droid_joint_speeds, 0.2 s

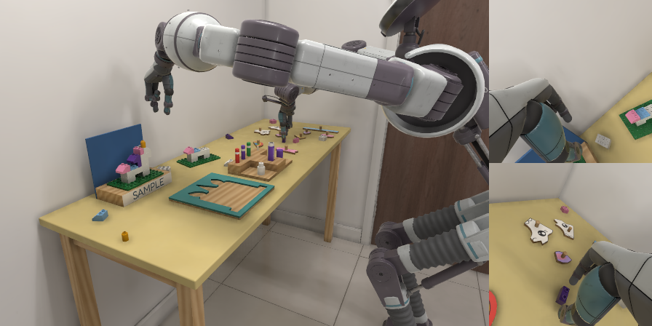R joints 140 46 -116 116 -108 102 -34, 687 -265 45, 0 1 -100, 21 -98 -1, 27, tips 22 25 154, 22 90 155, 9 55 93. L joints 147 54 -105 85 88 -59 23, 900 349 256, 0 1 -100, -98 18 0, 26, tips 21 -26 153, 22 -90 155, 9 -54 93. Torso joints 281. Base. Camera 91 1189 461, 46 -82 -34, -87 -49 -1

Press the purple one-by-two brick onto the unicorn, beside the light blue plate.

[-0.10, -0.01, -0.04, -0.05, -0.10, -0.07, 0.02, 0.80, 0.000, 0.000, 0.000, 0.000, 0.000, 0.000, -0.005, -0.001, 0.001, 0.01, 0.01, 0.00, 0.01, 0.00, 0.00, 0.00, 0.78, 0.000, 0.000, 0.000, 0.000, 0.000, 0.000, 0.000, 0.000, 0.000, 0.000, 0.000, 0.000, 0.00]
